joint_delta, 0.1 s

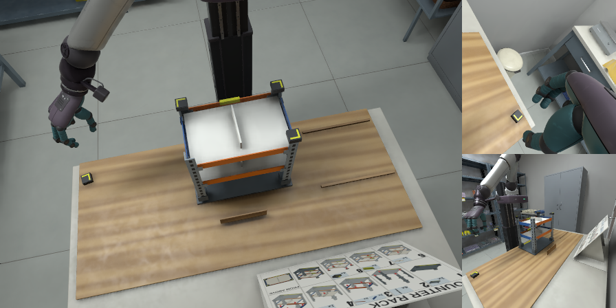R joints 27 65 -40 94 -62 -25 91, 396 -473 255, 0 1 -100, 53 -85 0, 43, tips 15 18 125, 24 75 125, 6 75 125, -10 40 66, -22 39 59. Torso joints 974. Base. Camera 932 -136 992, -47 4 -88, 19 98 -5

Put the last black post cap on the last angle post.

R525598516415573544520501t500499500m500500500r500500500l500500499 B500500500
